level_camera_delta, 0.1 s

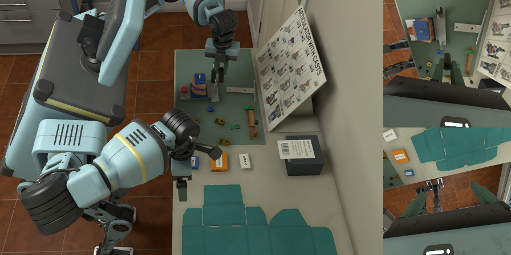R -36 928 583, 0 100 0, 2 0 -100, 110. L 93 1024 1089, 1 100 0, 97 -1 -23, 18. Base. Camera 1206, -1 78 63, 100 1 0

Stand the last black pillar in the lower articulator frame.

R500500500 L485491515501499501490 B500500500
